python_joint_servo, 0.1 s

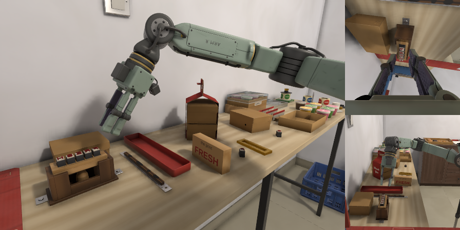R joints 30 98 -77 93 -72 71 147, 752 285 146, 8 53 -84, -99 -8 -15, 32. Torso joints 616. Camera 303 416 291, 79 -55 -27, -58 -82 0
arm.servo_j([0.524, 1.705, -1.344, 1.624, -1.262, 1.241, 2.566])
arm.gripper.move(0.032)
torso.move(0.616)

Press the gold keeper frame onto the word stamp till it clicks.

arm.servo_j([0.686, 1.782, -1.322, 1.878, -1.431, 1.213, 2.575])
arm.gripper.move(0.052)
